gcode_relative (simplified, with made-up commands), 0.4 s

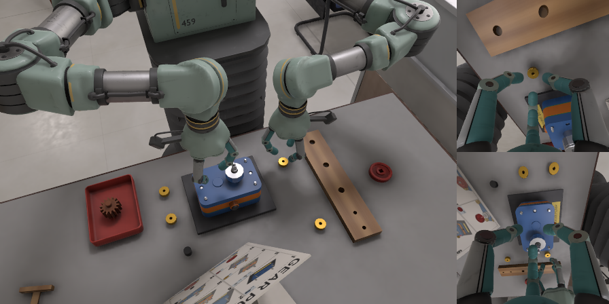R 458 -103 159, -1 -2 -100, -81 58 0, 40, tips 0 -28 147, 24 14 146, -24 14 146. L 409 106 65, 0 0 -100, 98 20 0, 37, tips 0 27 147, 23 -13 147, -22 -13 147. Base. Camera 864 -162 763, -57 15 -80, 31 95 -5

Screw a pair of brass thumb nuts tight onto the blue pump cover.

T1 G91 G1 X9.0 Y-78.8 Z-54.7 A0.9 B-0.9 C-27.1 S9.5
T1 M100 (thumb) 0.0 7.2 -2.6
T1 M100 (index) -8.7 -4.7 -3.6
T1 M100 (middle) 7.8 -4.5 -3.6
T2 G91 G1 X0.1 Y-1.3 Z0.1 A0.0 B0.0 C0.0 S36.4
